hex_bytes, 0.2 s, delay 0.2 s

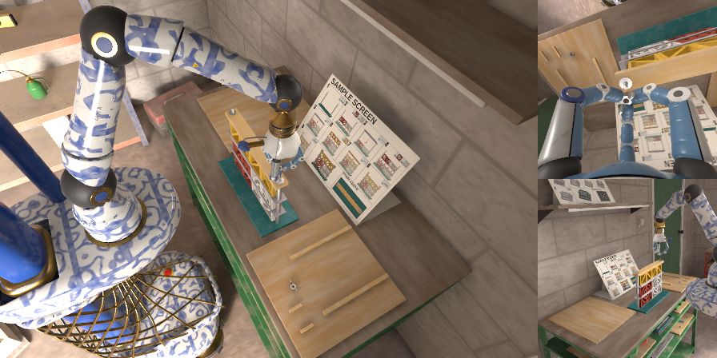R 32 707 535, -1 100 -1, 29 2 96, 11, tips 0 -15 133, 11 6 132, -11 6 132. Base. Camera 992, 0 81 58, 100 0 0

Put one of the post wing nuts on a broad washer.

7FF7F98048057F3800FFF8007EC8088198108127ED80480C800800800
